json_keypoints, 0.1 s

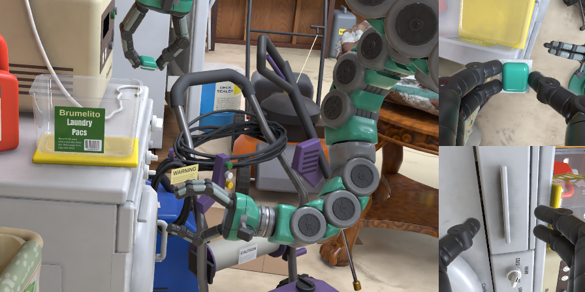R 723 -108 805, 96 27 13, -13 -1 99, 57, tips 0 -43 146, 12 31 147, -12 31 147. L 787 -51 1096, 23 -10 -97, -90 -41 -17, 25, tips 0 25 145, 12 -18 147, -12 -17 147. Camera 497 1088 1379, 13 -93 -34, -98 -17 9
{"right": {"points": [607.9, -140.0, 789.2, 727.7, -107.6, 766.7, 717.5, -108.5, 843.1], "thumb": [0.0, -43.0, 146.0], "index": [11.5, 31.4, 147.1], "middle": [-11.5, 30.9, 146.9]}, "left": {"points": [759.1, -38.6, 1212.0, 766.4, -60.2, 1092.1, 806.8, -42.0, 1099.7], "thumb": [0.0, 24.7, 145.3], "index": [11.5, -17.5, 146.7], "middle": [-11.5, -17.1, 146.5]}}

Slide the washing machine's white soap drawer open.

{"right": {"points": [607.0, -137.8, 787.1, 726.4, -106.9, 772.0, 717.7, -108.8, 835.7], "thumb": [0.0, -32.9, 146.0], "index": [11.5, 25.4, 147.1], "middle": [-11.5, 25.7, 146.8]}, "left": {"points": [759.1, -38.8, 1212.1, 773.2, -57.3, 1093.4, 800.0, -45.2, 1098.5], "thumb": [0.0, 19.8, 144.3], "index": [11.5, -12.5, 144.8], "middle": [-11.5, -13.7, 145.3]}}
